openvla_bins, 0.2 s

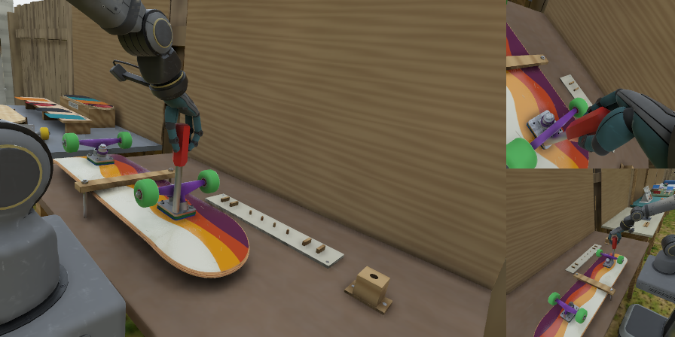R -145 -47 596, -14 95 27, 52 -17 84, 20, tips 7 23 103, 19 56 105, 3 55 105. Base. Camera 377, 14 -95 -28

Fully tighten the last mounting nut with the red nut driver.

128 129 129 129 126 127 20 120 119 131 129 135 130 128 131 129 128 128 128
